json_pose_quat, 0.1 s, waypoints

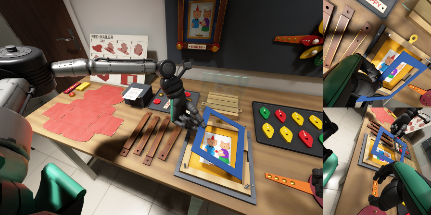R 386 -212 120, 0 0 -100, 17 99 0, 35, tips 15 22 124, 24 72 125, 7 72 125, -10 40 66, -21 39 60. L 456 100 115, -17 -89 -41, -7 -41 91, 0, tips 14 -40 124, 21 -52 126, 4 -51 124, -10 -43 56, -22 -42 51. Base. Head 30 35. Camera 141 44 481, 62 41 -67, 49 -87 -7
{"right": {"position": [0.386, -0.212, 0.120], "rotation": [0.001, -0.086, -0.996, -0.001], "gripper": 0.035, "thumb": [0.015, 0.022, 0.124], "index": [0.024, 0.072, 0.125], "middle": [0.007, 0.072, 0.125], "ring": [-0.010, 0.040, 0.066], "little": [-0.021, 0.039, 0.060]}, "left": {"position": [0.456, 0.100, 0.115], "rotation": [0.539, 0.837, -0.077, -0.051], "gripper": 0.000, "thumb": [0.014, -0.040, 0.124], "index": [0.021, -0.052, 0.126], "middle": [0.004, -0.051, 0.124], "ring": [-0.010, -0.043, 0.056], "little": [-0.022, -0.042, 0.051]}, "base": [0.000, 0.000, 0.000], "head": [0.522, 0.609]}

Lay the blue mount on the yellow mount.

{"right": {"position": [0.386, -0.213, 0.119], "thumb": [0.015, 0.021, 0.124], "middle": [0.006, 0.071, 0.125]}, "left": {"position": [0.456, 0.100, 0.090], "rotation": [0.533, 0.843, -0.077, -0.019], "thumb": [0.020, -0.069, 0.109], "index": [0.019, -0.034, 0.117], "middle": [0.004, -0.038, 0.117], "ring": [-0.011, -0.042, 0.056], "little": [-0.021, -0.041, 0.051]}, "head": [0.522, 0.608]}
